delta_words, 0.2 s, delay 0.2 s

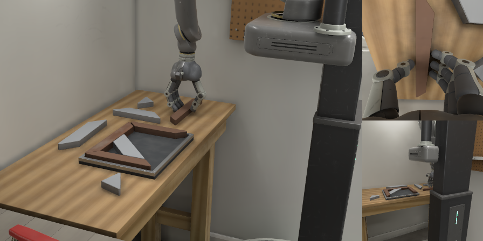R 34 606 1775, 0 100 0, -93 0 38, 39, tips 0 -33 176, 30 30 178, 0 30 178, -30 30 178. Camera 639, 1 35 94, 100 -3 0

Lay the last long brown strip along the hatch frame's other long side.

R down 1 tipaway 0 close 10t500503500i500493500m500493500r500493500
